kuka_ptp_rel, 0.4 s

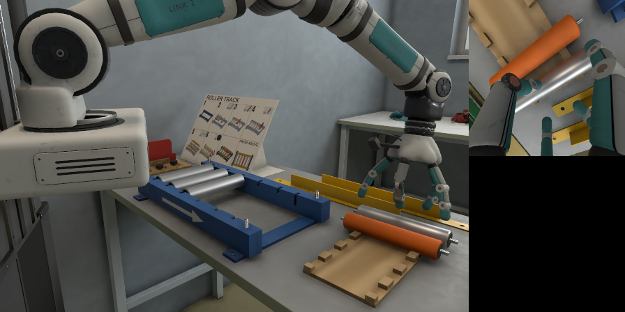R joints -2 64 59 -6 68 -23, 710 5 82, -18 -10 -98, 86 46 -21, 72, tips 0 -26 146, 86 -28 146, 31 43 146, -31 43 146, -86 -28 146. Torso joints 732. Base. Camera 167 -577 378, 25 94 -26, 97 -26 -2

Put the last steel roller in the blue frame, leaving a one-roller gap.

GRIP(61.8)
SET_thumb({thumb_x 0.0, thumb_y -2.0, thumb_z -0.1})
SET_middle({middle_x -5.2, middle_y -7.6, middle_z -0.2})
SET_ring({ring_x 5.2, ring_y -7.6, ring_z -0.2})
